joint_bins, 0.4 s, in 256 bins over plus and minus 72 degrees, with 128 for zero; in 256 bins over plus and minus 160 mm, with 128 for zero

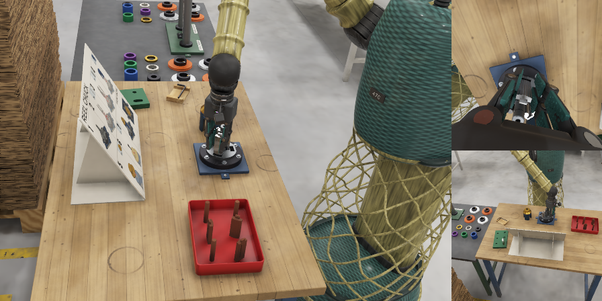R joints 134 20 30 112 -53 -45 13, 680 -114 95, -1 0 -100, 64 -77 0, 25. Torso joints 603. Camera 1306 867 906, -45 -67 -58, -86 50 10

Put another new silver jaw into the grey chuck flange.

126 128 127 128 126 131 129 3 128
